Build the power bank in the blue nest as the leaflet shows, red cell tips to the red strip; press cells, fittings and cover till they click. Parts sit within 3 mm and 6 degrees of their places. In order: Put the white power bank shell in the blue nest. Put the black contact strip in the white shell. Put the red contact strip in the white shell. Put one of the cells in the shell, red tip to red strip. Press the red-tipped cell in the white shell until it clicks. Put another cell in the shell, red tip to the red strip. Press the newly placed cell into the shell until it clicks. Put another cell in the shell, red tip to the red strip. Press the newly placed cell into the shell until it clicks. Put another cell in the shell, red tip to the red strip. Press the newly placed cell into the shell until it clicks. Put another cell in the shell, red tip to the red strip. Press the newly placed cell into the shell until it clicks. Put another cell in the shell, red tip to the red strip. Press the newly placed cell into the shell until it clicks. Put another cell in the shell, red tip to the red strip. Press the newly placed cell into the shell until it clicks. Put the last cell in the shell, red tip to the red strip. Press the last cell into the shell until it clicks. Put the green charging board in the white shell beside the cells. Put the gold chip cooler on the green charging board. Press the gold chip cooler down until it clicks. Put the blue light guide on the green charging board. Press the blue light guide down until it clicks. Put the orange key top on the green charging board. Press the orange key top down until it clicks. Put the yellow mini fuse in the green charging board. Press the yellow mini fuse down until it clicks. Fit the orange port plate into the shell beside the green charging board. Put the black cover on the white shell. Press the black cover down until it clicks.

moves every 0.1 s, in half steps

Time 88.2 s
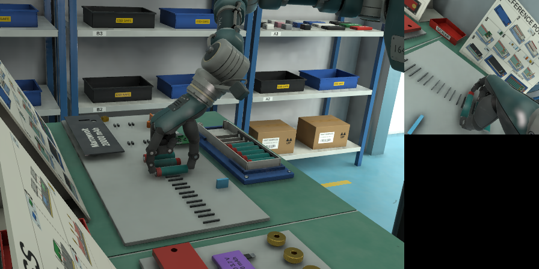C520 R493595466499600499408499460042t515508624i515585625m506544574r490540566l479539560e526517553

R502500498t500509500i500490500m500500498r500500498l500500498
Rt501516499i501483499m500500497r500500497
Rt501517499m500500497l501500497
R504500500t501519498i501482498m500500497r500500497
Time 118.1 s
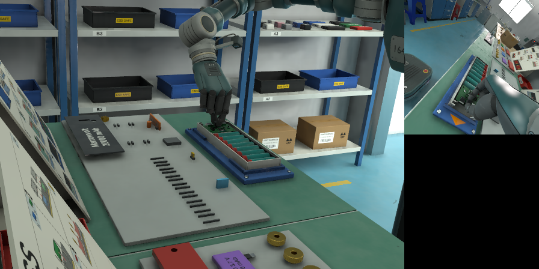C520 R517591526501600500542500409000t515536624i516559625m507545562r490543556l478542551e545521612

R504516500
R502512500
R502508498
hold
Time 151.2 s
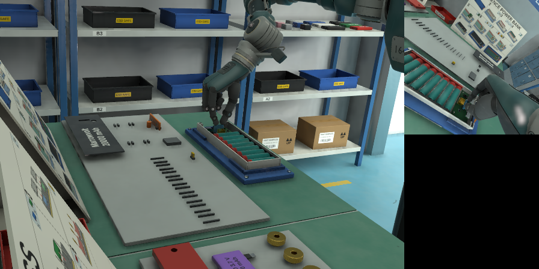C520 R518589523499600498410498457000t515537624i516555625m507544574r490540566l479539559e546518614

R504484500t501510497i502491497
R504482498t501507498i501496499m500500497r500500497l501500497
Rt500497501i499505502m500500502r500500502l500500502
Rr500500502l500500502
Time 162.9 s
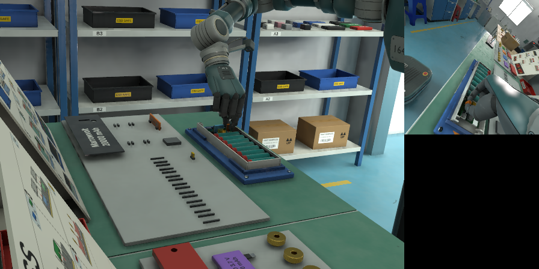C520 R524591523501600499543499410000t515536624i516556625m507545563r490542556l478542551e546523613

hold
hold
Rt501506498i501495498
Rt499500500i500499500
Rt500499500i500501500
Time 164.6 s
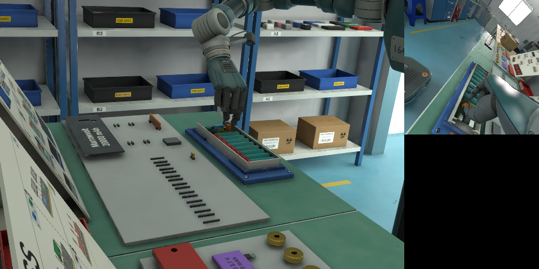C520 R525587522500600499543499410008t515530624i515563626m507543572r490541565l478540558e546522613

R509500477m499500502l501500501
R509504477
R507506488l501499501
R504512496
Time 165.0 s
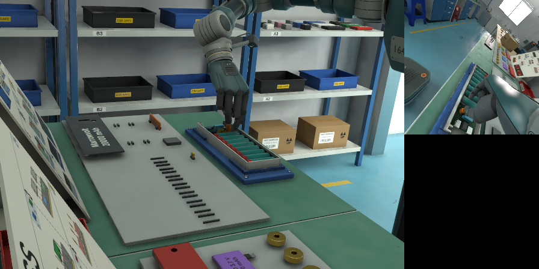C520 R526588519500600499543499410008t515530624i515563626m506543574r490541566l479539559e544522611

R502522500
R500524498
hold
Rt499498501
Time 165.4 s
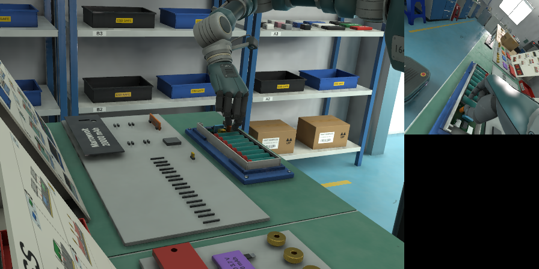C520 R525589518500600500543500410006t517532624i515563626m506543574r490540566l479539560e544523610

Rt498498501
R504514502
R506502502t497497502
R506492502
R504486500t498496501
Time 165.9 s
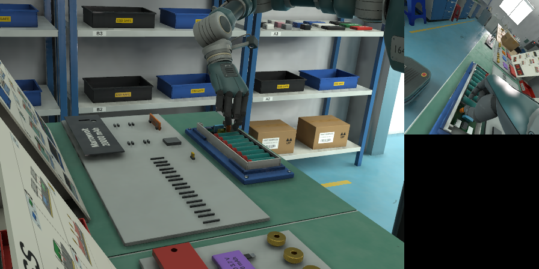C520 R526588519500600500543500410007t515531625i515563626m506543574r490540566l479539560e544523611

R504484500t499499500
Rt501501499
R504496500
hold
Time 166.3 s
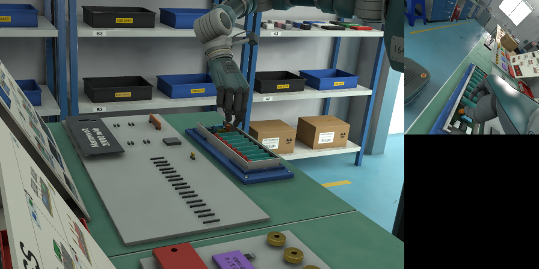C520 R526586519500600499543499410008t515530625i515563626m506543574r490540566l479539560e544522611

hold
R493494486t500499500i500501500e489490487
R482492469e478492471
R464492442500502500500
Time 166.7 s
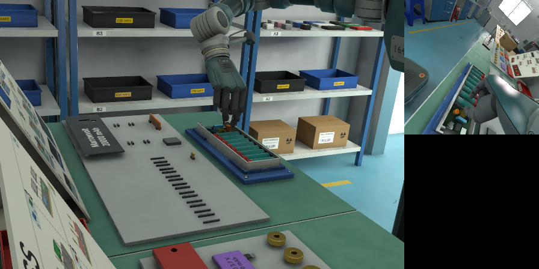C520 R524585516500600499543499410009t515529624i515564626m506543574r490540566l479539560e542521609

R451498425
R443498415500502500500
R443500413
R447502417500502502500e465504414
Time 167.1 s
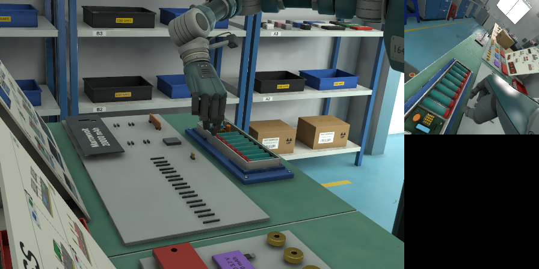C520 R511585497502600499542499409010t515529624i515564626m506543574r490540566l479539560e533523592

R451506425
R465518446
R482530469
R493526488
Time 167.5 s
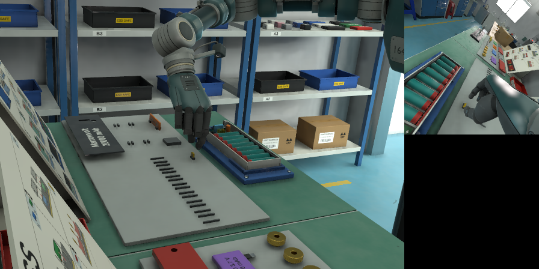C520 R504590487501600500541499409010t515529624i515564626m506543574r490540566l479539560e529525578

R500514496
hold
R504502500
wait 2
R502502500
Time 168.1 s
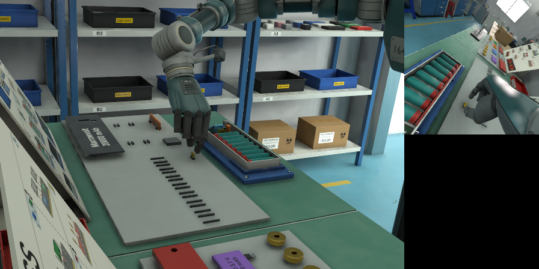C520 R504591487501600499541499409010t515529624i515564626m506543574r490540566l479539560e529527578

R502508502500498500500
R502514502
R502518500t500503500i500496500
R502516500t500506500i500494500
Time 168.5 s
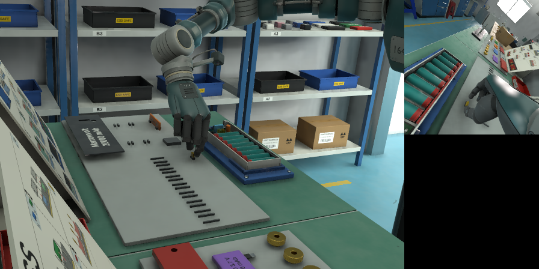C520 R504594488501600499542499409009t515530624i515563626m506543574r490540566l479539560e529528577

R504512500i500494500
R504506500t500505500i500495500
Rt500502499i500497499
Rt500506498i501493497m500500499r500500499l500501499
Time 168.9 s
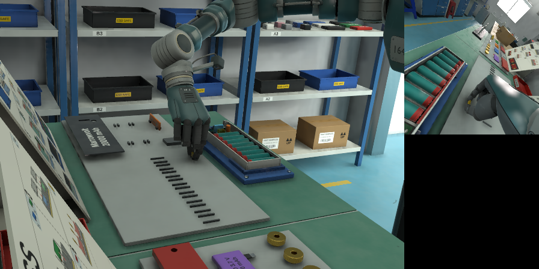C520 R504595488501600499542499409001t515535625i516558626m506543574r490540566l479539560e529529577

Rt501510497i502489496m501500497r500500497l500500497
R502498498t501510497
R502488498t502511496m500500497r500500497l501500497
R502478500m500500497r500500497
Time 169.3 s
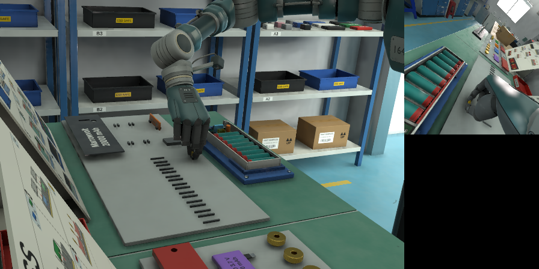C520 R504595487501600499542499409000t515536624i516556625m507543571r490540563l479539557e529529577

R502466500i502490497m500500497l501501498e498480502
R504458506t501510497m500500497r500500497l500500498
R514454529
R526458559i501488495m500500497r500501497l500500498
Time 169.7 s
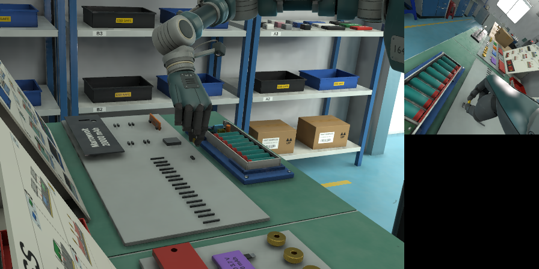C520 R504588489501600499542499409000t515536624i517557626m506544568r490540560l479540554e529524581

R533472584
R536488594500498500500i501489496m500500497r500501498l500501498
R536500596e541492588
R533504588t502511497m500501498r500501498l500501499
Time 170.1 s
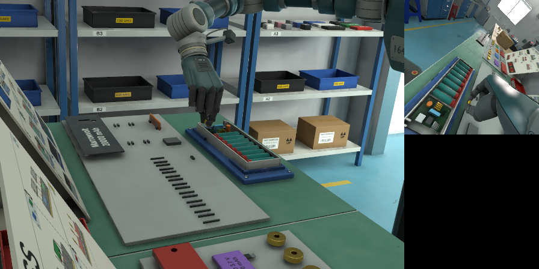C520 R511584509500600499543499409000t515535624i516557625m507544564r490541557l478540552e536522599

R526514565
R516522537
R509522515
R504516504
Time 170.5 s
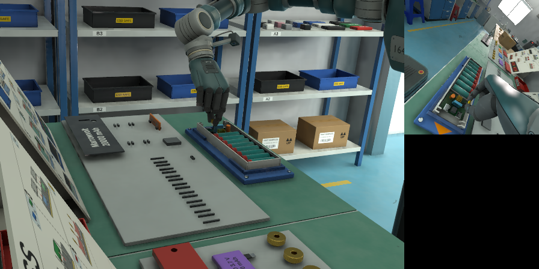C520 R515587518500600499543499410000t515535624i516557625m507545563r490542556l478541551e541523607

hold
hold
hold
R502504500
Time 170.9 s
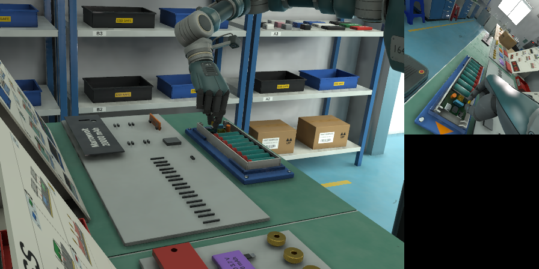C520 R515589518501600499543499410000t515535624i516557625m507545563r490542556l478541551e541523607

R502508500500502500500
R504514500
R504514500
R502512500
